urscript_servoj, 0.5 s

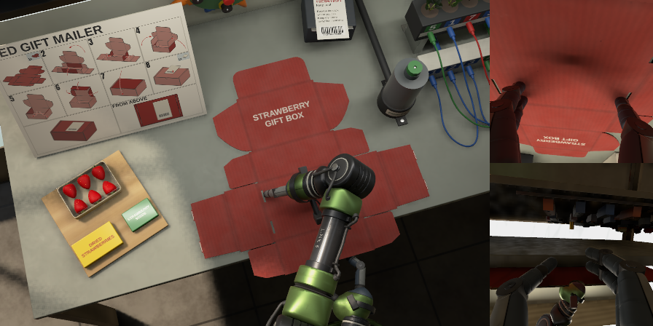R joints -75 -9 67 -77 -103 21, 372 -30 774, 97 11 -20, -14 98 -13, 42, tips 0 -30 146, 12 29 146, -12 29 146. L joints -36 19 73 -40 -103 -54, 549 -6 818, 27 -3 -96, 1 100 -3, 126, tips 0 76 145, 12 -75 146, -12 -74 147. Torso joints 658. Base. Camera 231 211 2168, 29 -8 -95, -27 -96 0
servoj([-1.3036, -0.1628, 1.1710, -1.3406, -1.7979, 0.3710]) # right
rq_move(170) # right
set_thumb([0.000, -0.030, 0.146]) # right
set_index([0.012, 0.029, 0.146]) # right
set_middle([-0.012, 0.029, 0.146]) # right
servoj([-0.6199, 0.3306, 1.2827, -0.7023, -1.7925, -0.9487]) # left
rq_move(0) # left
set_thumb([0.000, 0.076, 0.145]) # left
set_index([0.012, -0.075, 0.146]) # left
set_middle([-0.012, -0.074, 0.147]) # left
set_torso([0.658])
set_base([0.000, 0.000, 0.0000])

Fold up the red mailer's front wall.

servoj([-1.1935, -0.2094, 1.5411, -1.3786, -1.8289, -0.1170]) # right
rq_move(171) # right
set_index([0.012, 0.028, 0.147]) # right
set_middle([-0.012, 0.028, 0.147]) # right
servoj([-0.6218, 0.3345, 1.2530, -0.7120, -1.7866, -0.9367]) # left
rq_move(15) # left
set_thumb([0.000, 0.072, 0.146]) # left
set_index([0.012, -0.053, 0.152]) # left
set_base([0.000, 0.000, -0.0005])
